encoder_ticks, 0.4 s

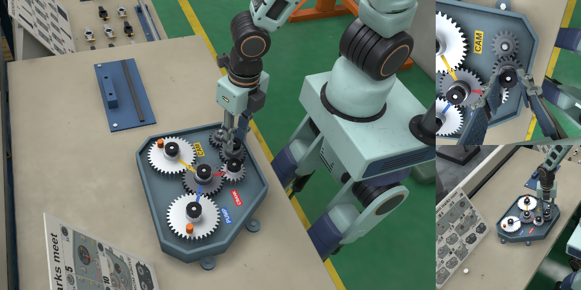R joints -12 9 -20 145 6 26 -127, 299 -32 101, 0 0 -100, -91 -41 1, 31. Torso joints 405. Base. Camera 605 551 828, -27 -60 -75, -94 34 7
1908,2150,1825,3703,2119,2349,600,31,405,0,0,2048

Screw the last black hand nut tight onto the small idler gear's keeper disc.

1908,2150,1825,3703,2120,2349,600,46,405,0,0,2048
